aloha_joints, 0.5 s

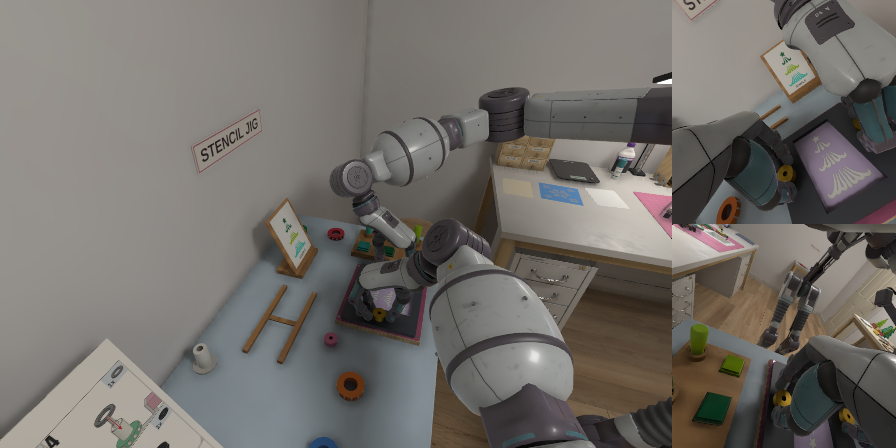R joints 95 45 -88 82 112 -97 -119, 652 -255 52, -1 0 -100, -92 40 0, 25, tips 21 34 153, 33 78 155, 9 80 154. L joints 85 24 -84 106 30 -80 73, 675 -102 52, 0 0 -100, -98 18 0, 24, tips 21 -35 154, 34 -79 155, 9 -79 154. Torso joints 486. Base. Camera 694 402 625, 13 -81 -57, -99 -16 1
[1.491, 0.413, -1.458, 1.858, 0.530, -1.401, 1.270, 0.20, 0.021, -0.035, 0.154, 0.034, -0.079, 0.155, 0.009, -0.079, 0.154, 1.665, 0.779, -1.538, 1.435, 1.954, -1.693, -2.079, 0.21, 0.021, 0.034, 0.153, 0.033, 0.078, 0.155, 0.009, 0.080, 0.154, 0.486, 0.000, 0.000, 0.000]

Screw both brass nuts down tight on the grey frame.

[1.542, 0.490, -1.494, 1.837, 0.733, -1.073, 0.819, 0.00, 0.023, -0.053, 0.148, 0.033, -0.066, 0.152, 0.009, -0.069, 0.151, 1.630, 0.874, -1.499, 1.492, 2.028, -1.461, -1.735, 0.02, 0.023, 0.054, 0.148, 0.032, 0.070, 0.152, 0.009, 0.070, 0.151, 0.485, 0.000, 0.000, 0.000]
